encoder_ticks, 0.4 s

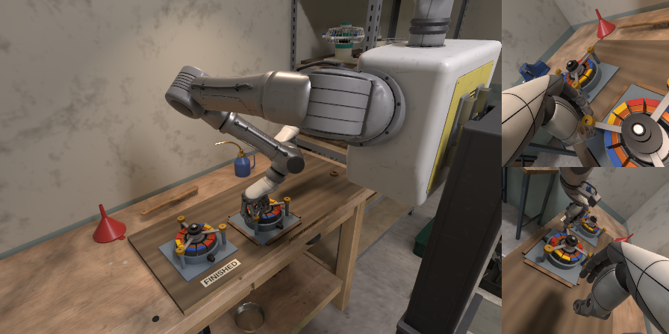R joints 66 61 -90 123 77 -32 -10, 513 -118 170, 0 0 -100, 9 100 0, 40, tips 14 22 134, 25 79 136, 6 79 135, -11 44 71. L joints 87 25 -124 131 64 -89 -161, 418 131 103, 0 0 -100, -36 -93 0, 16, tips 16 -34 134, 25 -66 135, 6 -67 135, -11 -47 60. Torso joints 934. Base. Camera -173 654 709, 67 -58 -47, -67 -74 -4
2802,2745,1028,3445,2918,1683,1931,40,14,22,134,25,79,136,6,79,135,-11,44,71,3032,2338,638,3534,2780,1037,220,16,16,-34,134,25,-66,135,6,-67,135,-11,-47,60,934,0,0,2048

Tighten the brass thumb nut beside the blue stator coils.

2802,2745,1028,3446,2917,1683,1932,40,14,22,134,25,79,136,7,79,135,-11,44,71,3025,2342,670,3515,2844,1034,263,16,16,-33,134,25,-67,135,6,-68,135,-11,-47,60,934,0,0,2048
